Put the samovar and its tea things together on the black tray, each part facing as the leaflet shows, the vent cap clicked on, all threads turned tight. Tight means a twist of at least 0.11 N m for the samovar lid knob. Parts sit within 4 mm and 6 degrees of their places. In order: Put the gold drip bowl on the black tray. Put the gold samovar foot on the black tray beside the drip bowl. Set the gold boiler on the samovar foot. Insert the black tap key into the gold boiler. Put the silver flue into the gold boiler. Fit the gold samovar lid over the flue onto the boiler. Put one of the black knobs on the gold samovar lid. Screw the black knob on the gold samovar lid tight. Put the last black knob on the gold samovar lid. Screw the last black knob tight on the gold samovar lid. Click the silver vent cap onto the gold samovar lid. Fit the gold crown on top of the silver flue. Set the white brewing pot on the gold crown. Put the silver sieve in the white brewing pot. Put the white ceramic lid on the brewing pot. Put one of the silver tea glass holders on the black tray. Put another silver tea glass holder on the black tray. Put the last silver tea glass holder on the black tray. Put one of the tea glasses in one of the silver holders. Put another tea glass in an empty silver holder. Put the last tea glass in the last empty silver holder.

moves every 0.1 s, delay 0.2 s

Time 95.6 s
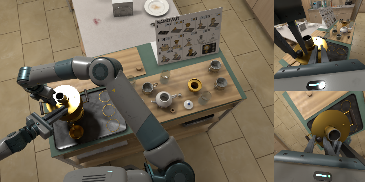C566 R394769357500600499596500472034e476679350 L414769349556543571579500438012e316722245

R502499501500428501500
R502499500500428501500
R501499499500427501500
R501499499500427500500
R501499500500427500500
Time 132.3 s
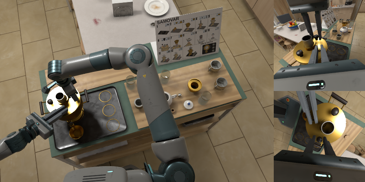C566 R422769366500600500428500569034e506688367 L414769349556543571579500438012e315722245

R501500499500427500500e499511502
R501499499500427500500
R501499499500428500500
R501499499500428499500
R501500499500432499500
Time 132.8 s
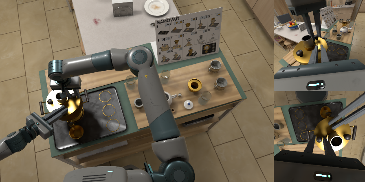C566 R422769366500600500403500475034e507692368 L414769349556543571579500438012e316722245

R501499500500450500500
hold
R502499500500489500500
R502499499500497500484
hold
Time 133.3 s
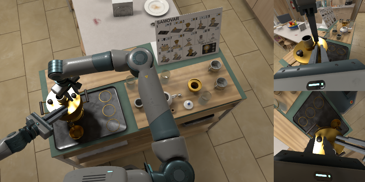C566 R422770366500600500444500417034e507695368 L414769349556543571579500438012e316722245

hold
hold
R501499499500503500493
R501499499500522500504e499497499
R501499499500544500500
R501499499500561500500
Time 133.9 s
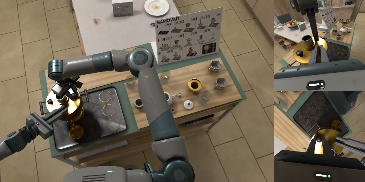C566 R422770366500600500444500417024e507694368 L414769349556543571579500438012e316722245

R501499499500569500500
R501499499500571500500e498492498
R501499499501572500500
R501499499501572500500
R501499499501572500500
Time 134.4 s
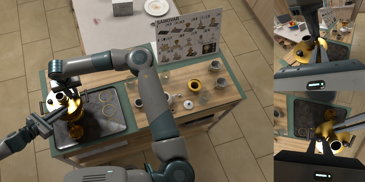C566 R422770366500600500403500478024e507692368 L414769349556543571579500438012e315722245

R501499499500573500500e496490497
R501499499500573501500
R501499499500573501500
R501499499500572500500
R501499499500572500500e496489496
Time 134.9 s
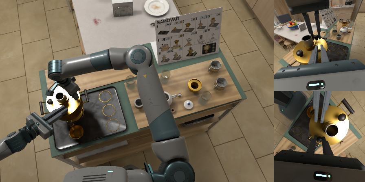C566 R422770366501600500429500570024e506687367 L414769349556543571579500438012e315722245

R501499499500572500500
R501499499501573500500
R501499499501573500500
R501499499501573500500e494485494
R501499500501572500500
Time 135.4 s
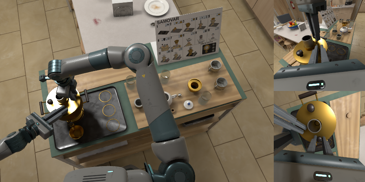C566 R422770365501600500531500595024e505682365 L414769349556543571579500438012e315722245

R501499500501572500500
R501499500501572500500
R501499500501572500500
R501499500501572500500e491482491
R501499500500572500500
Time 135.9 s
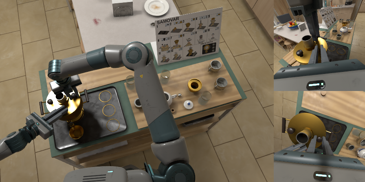C566 R422770365500600500597500525024e503675363 L414769349556543571579500438012e315722245

R501499500500573500500
R501499500500573500500
R501499500500569500500
R501499500500550500500
hold
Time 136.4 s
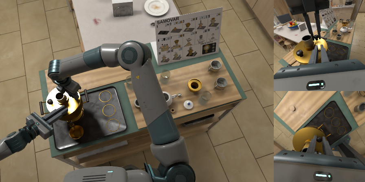C566 R422770365500600500572500431024e500667359 L414769349556543571579500438012e316722245

R501499499500511499500
hold
hold
hold
R502499499500500500510
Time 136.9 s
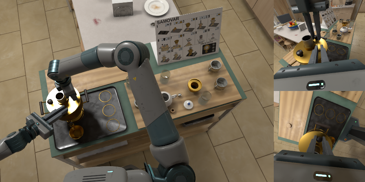C566 R422770365500600500545500411024e499665357 L414769349556543571579500438012e316722245

hold
hold
hold
R501500500500488500500
R501500500500467500500
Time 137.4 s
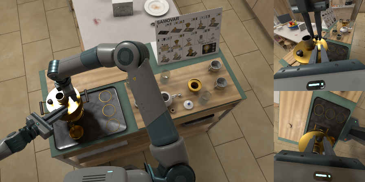C566 R422770365500600500545500411034e499665357 L414769349556543571579500438012e316722245

R501500500500446500500
R501499500500434500500
R501499499500430500500
R501499499500428500500
R502499499500428500500e505519508
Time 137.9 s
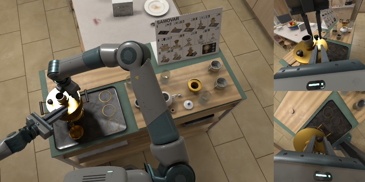C566 R422770366500600500591500458034e501671361 L414769349556543571579500438012e316722245

R502499499500428500500
R501499499499428500500
R501499500499428500500
R501499500500428500500
R501500499500428500500e503515505
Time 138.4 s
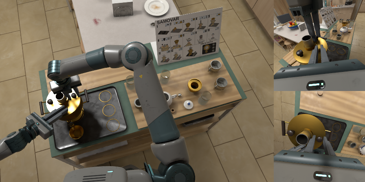C566 R422770365501600500584499554034e504678364 L414769349556543571579500438012e315722245

R502500499500427500500
R501500499500427500500
R501499500500427500500
R501499500500428500500
R501499500499428500500
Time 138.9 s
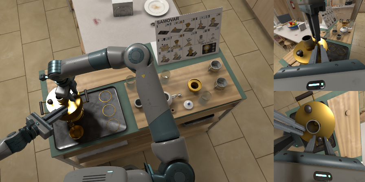C566 R422770365501600501499499600034e505684366 L414769349556543571579500438012e315722245

R502499499499428500500e502512503
R501499499499428500500
R502499499500428500500
R501499499500428500500
R501500499500428500500
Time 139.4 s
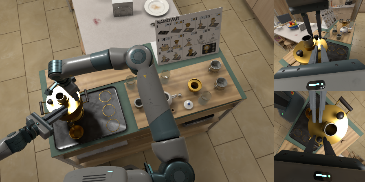C566 R422770366500600500415500553034e506689367 L414769349556543571579500438012e315722245

R501500499500428500500e499508501
R501499500500427500500
R501499500500427500500
R502499499500427500500
R501499499500440500500
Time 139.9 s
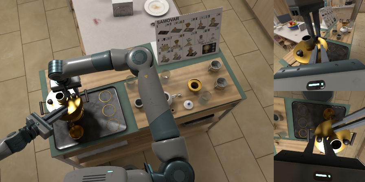C566 R422770366500600500410500457034e507692368 L414769349556543571579500438012e315722245

R501499499500461500500
hold
hold
R502499500500499500484
hold
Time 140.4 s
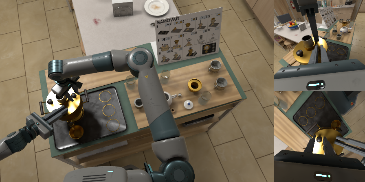C566 R422770365500600500445500416034e507694368 L414769349556543571579500438012e315722245

hold
R501499499
R501499499501512500500
R501499499501533500493
R501499499500554500504
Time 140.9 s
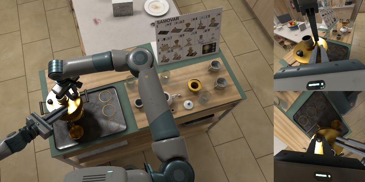C566 R422770366500600500445500417024e507694368 L414769349556543571579500438012e315722245

R501499499500566500500e497492498
R501499499500570500500
R501499499501572500500
R501499499501572500500
R501499499500573500500
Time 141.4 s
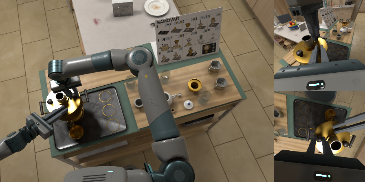C566 R422770366500600500401500487024e507691368 L414769349556543571579500438012e315722245

R501499499500572500500
R501499499500573500500e496490497
R501499499500572500500
R501499499500573500500
R501499499500572500500
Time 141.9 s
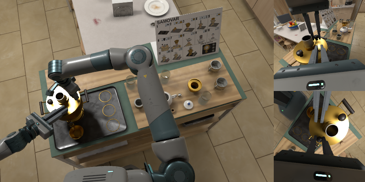C566 R422770366501600500437500577024e506688367 L414769349556543571579500438012e315722245

R501499499500573500500e496488496
R501499499501572500500
R501499499501573500500
R501499499501572500500
R501500500501573500500
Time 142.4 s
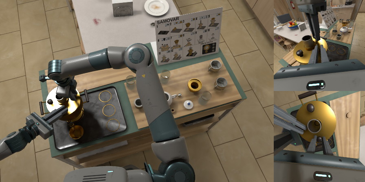C566 R422770365501600500531500595024e505682365 L414769349556543571579500438012e315722245

R501500500501572500500
R501499500501573500500e493484493
R501499500501572500500
R501499500501573500500
R501499500501572500500
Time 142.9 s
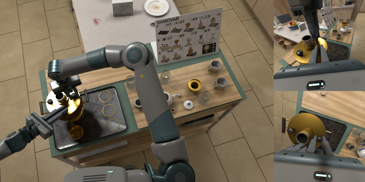C566 R422770365500600500594500534024e504678364 L414769349556543571579500438012e315722245

R501499500501573500500
R501499500500567500500
R501499500500557500500e490485490
R501499500500544500500
R501499499500532500500
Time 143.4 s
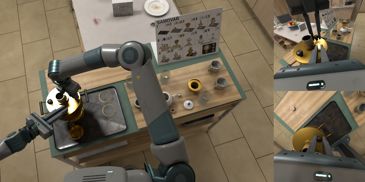C566 R422770365500600500580500441024e502671361 L414769349556543571579500438012e316722245

R501499499500521500500
R501499499500512500500
hold
hold
hold
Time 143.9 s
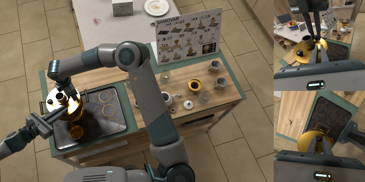C566 R422770365500600500554500416024e499667358 L414769349556543571579500438012e315722245

hold
R502499500500501500513 L502501499500500500515
hold
hold
hold
R501494499 L501495499
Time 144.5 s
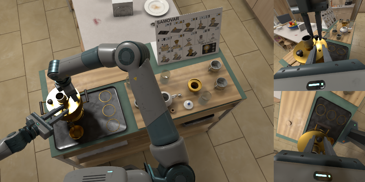C566 R422770366500600500553500415037e499667358 L414769349556543571578500438027e315722245

R501484499 L501486499
R506474500 L500472498497499502500e498480502
R516469501500499500500 L499459495494499505500e498471503
R531474503500498500500 L497450488490500508500e498464501
R548487506500497500500 L493446478487500511500
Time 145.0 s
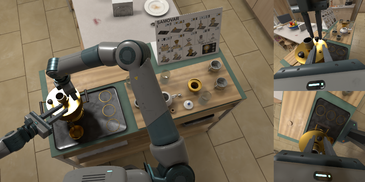C566 R423765366500600500553500415037e500665357 L413764349555544571579499439027e315720245

R561501508500496500500 L489447467484501512500
R568510510500496500500 L486449459483501513500
R570515510500496500500 L487451453483501513500
R570516509500497500500 L491451450482501514500
R570518509500497500500 L498450450482501514500
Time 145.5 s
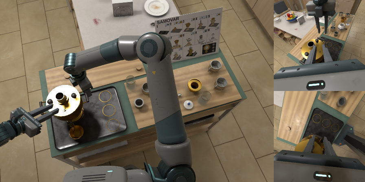C566 R446763369500600500557500418037e522659361 L408742337546567559579500439027e314701241

R570518509500497500500 L507449453481501514500e511450524
R571519510500496500500 L515449456482500514500e517443534
R571519510e566525503 L523449459482500514500e523435542
R570519509499497499500e571535503 L528449461482500514500e530430546
R570520509499497499500e573541501 L532450464482500514500e538428547
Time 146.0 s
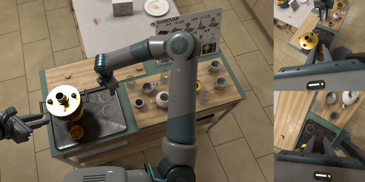C566 R473771374499600501561501420037e548662362 L410722319532586540579500439027e318681248

R570520510500496499500e572542495 L533454468484500513500e541432542
R570519510e572540489 L529462474487500511500
R570519509500497500500e568537484 L523472481490500507500
R569519509500497500500e566540480 L513484489494500504500
R568519509500497500500e562536476
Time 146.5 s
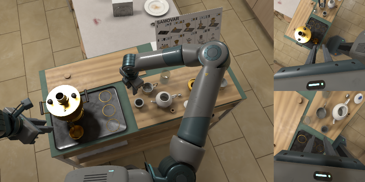C566 R501779378500600500564500423037e578678360 L421705307516596522579501439027e333656262

R568520509500497499500
R568519509500497499500
R568520510501496499500e550530468
R569521509
R569523509500496499500
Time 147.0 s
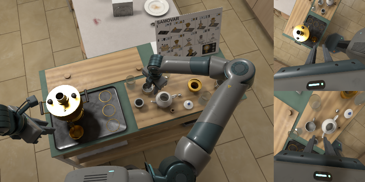C566 R529787382499600500568500426037e602691348 L423703306515597519579500439027e335653264

R567525509500497500500
R564529509500496500500
R560535508501496500500
R554542507501496499500e518523481
R544545505501497499500e511523489
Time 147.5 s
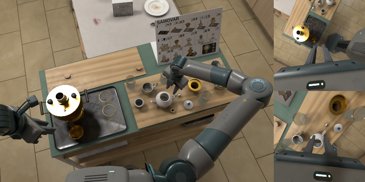C566 R553796386499600499571500429037e615699337 L423703306515597519579500439027e335654264

R529543503501497499500e502518497
R515534501
R506520500
L499499498
hold
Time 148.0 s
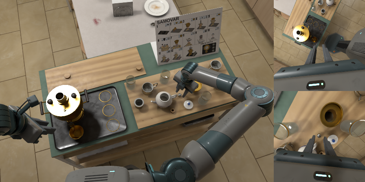C566 R567813388500600500574500433037e620707333 L423703306515597519579500439027e335653264

R499499499500500500500
hold
hold
hold
hold
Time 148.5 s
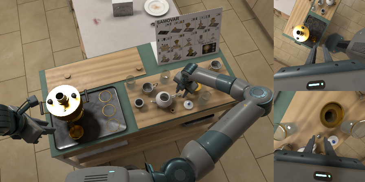C566 R567814388500600500574500433037e619708333 L423703306515597519579500439027e335653264

L499500498
R498498498 L498500498
hold
R498498499
hold
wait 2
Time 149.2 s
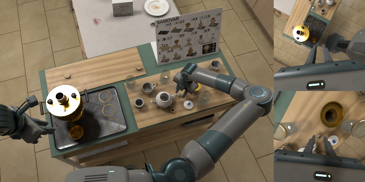C566 R567814388500600500574500433037e619708333 L423703306515597519579500439027e334654264

R500506499
R500514500
R500520500
R500521500
R499515500
hold
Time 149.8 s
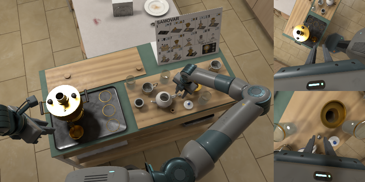C566 R567818388500600500574500433037e618709334 L423703306515597519579500439027e334654264

hold
R500499499501500500463
hold
hold
hold
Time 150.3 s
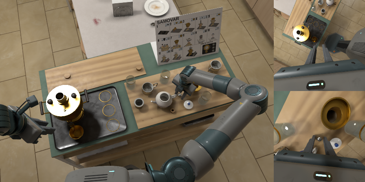C566 R567822389500600500574500433022e617711335 L423703306515597519579500439027e334654264

R499497499
R499488498500499500500
R499476499
R499458499500497500500
R498443499500495500500
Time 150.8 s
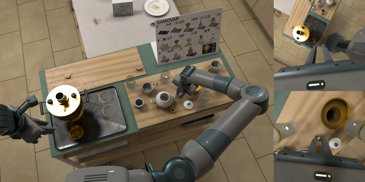C566 R567820389500600500574500433020e617710335 L423703306515597519579500439027e334654264

R495433497499493500500e508481489
R491429496499492500500e506478491
R484429494499492499500
R476432493499492499500
R466437490499491499500
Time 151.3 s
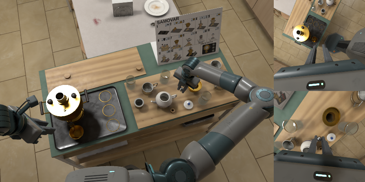C566 R565797388499600501579501439020e622704330 L423703306515597519579500439027e334654264

R457444487499491500500
R448453485500490500500
R441462483500491500500e474477527
R436471481500491500500e466477533
R433479481500492500500e462477535
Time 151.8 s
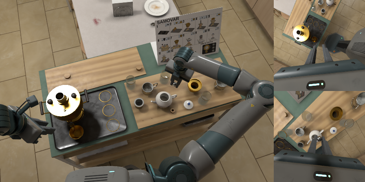C566 R547773384500600500587500450020e617695335 L423703306515597519579500439027e335654264

R431486480499492501500e456480537
R430491480499493501500
R430494480499493501500
R430495479500493501500
R430495479500493501500
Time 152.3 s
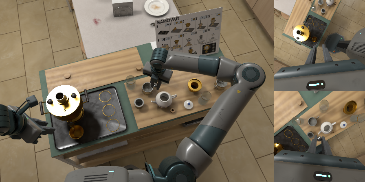C566 R520767376500600500592500460020e599687349 L423704306515597519579500439027e335654264

R430495479500493501500e437487532
R429495480500493501500e434486529
R430496480500493500500
R430495480500493500500
R430495480500493501500
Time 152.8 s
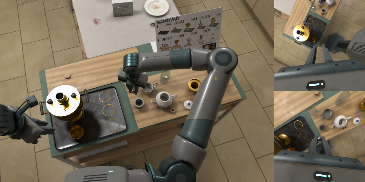C566 R492766369501600500595499469020e575681362 L423704306515597519579500439027e335654264

R430495480500493501500
R430495480500493501500e429494512
R430495480500493501500e428494508
R430495480500493501500
R431496480500493501500
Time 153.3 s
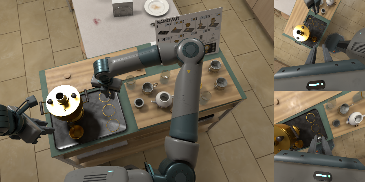C566 R463764361501600500598499479020e546678368 L422703306515597519579500439027e335653264

R431496480500493501500
R431496480501493501500
R431495480501493501500
R431495480501493501500
R434495481500493501500
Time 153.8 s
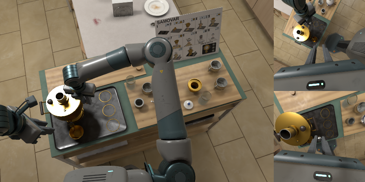C566 R435763354501600500599499488020e517678367 L422704306515597519579500439027e335653264

R443496483500494501500
R455496487
R473497491
L503499499
R497499498500499501500
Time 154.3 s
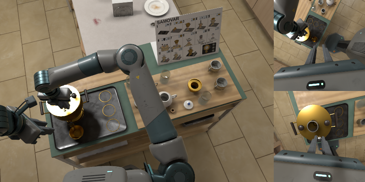C566 R413761348501600500600499495020e496680361 L422704306515597519579500439027e335653264

hold
hold
hold
R501503499
R501508500
